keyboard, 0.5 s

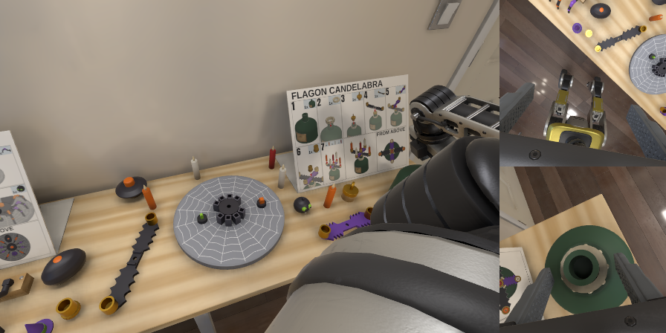R 478 400 459, 51 85 8, 12 2 -99, 72. L -310 20 109, 0 100 0, 67 0 74, 110. Base. Head -48 41. Camera 1319, 0 66 75, 100 0 0

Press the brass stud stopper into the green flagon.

R> a99 r1 w6 k2 j16 x5
